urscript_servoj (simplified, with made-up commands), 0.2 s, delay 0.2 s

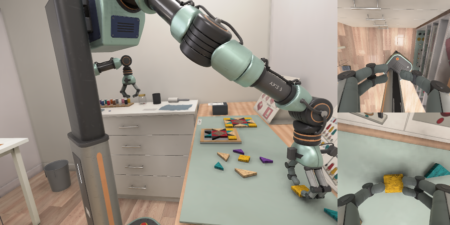R joints -12 50 48 66 -55 92, 241 -665 19, 0 0 -100, -64 -76 0, 32, tips 0 -25 129, 12 24 130, -12 24 130. L joints -24 39 134 36 -101 152, 287 314 211, 1 0 -100, 58 -81 1, 22, tips 0 20 130, 12 -19 131, -12 -19 130. Torso joints 919. Base. Camera -330 -791 390, 62 75 -24, 75 -66 -8
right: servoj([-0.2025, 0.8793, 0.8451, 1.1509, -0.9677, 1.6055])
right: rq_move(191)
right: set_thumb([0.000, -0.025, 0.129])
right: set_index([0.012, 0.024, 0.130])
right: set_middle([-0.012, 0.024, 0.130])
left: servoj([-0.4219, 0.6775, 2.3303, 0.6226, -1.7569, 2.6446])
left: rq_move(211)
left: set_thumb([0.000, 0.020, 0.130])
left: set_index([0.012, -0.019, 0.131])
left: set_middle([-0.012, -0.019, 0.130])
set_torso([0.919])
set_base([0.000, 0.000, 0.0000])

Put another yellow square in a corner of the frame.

right: servoj([-0.3316, 0.9424, 1.0501, 1.1692, -0.9770, 1.5688])
right: rq_move(221)
right: set_thumb([0.000, -0.020, 0.127])
right: set_index([0.012, 0.020, 0.129])
right: set_middle([-0.012, 0.020, 0.129])
left: servoj([-0.4220, 0.6784, 2.3300, 0.6232, -1.7561, 2.6448])
left: set_index([0.012, -0.018, 0.131])
left: set_middle([-0.012, -0.018, 0.130])
set_base([0.000, 0.000, -0.0002])
